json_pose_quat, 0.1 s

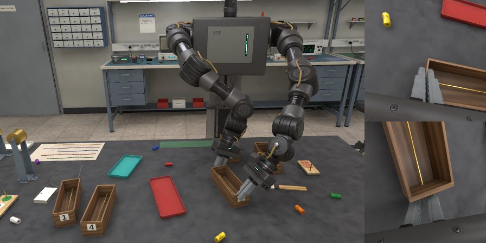R 510 -54 23, 28 -33 -90, 34 -84 42, 11. L 700 18 46, 25 -62 -74, -93 -38 0, 3. Base. Camera 1492 -102 635, -92 -9 -37, -9 100 -2
{"right": {"position": [0.510, -0.054, 0.023], "rotation": [0.195, 0.954, 0.202, 0.106], "gripper": 0.011}, "left": {"position": [0.700, 0.018, 0.046], "rotation": [0.200, 0.774, -0.521, 0.298], "gripper": 0.003}, "base": [0.000, 0.000, 0.000]}

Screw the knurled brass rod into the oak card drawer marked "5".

{"right": {"position": [0.510, -0.058, 0.022], "rotation": [-0.013, 0.980, 0.189, 0.064], "gripper": 0.000}, "left": {"position": [0.700, 0.017, 0.046], "rotation": [0.200, 0.773, -0.524, 0.296], "gripper": 0.000}}
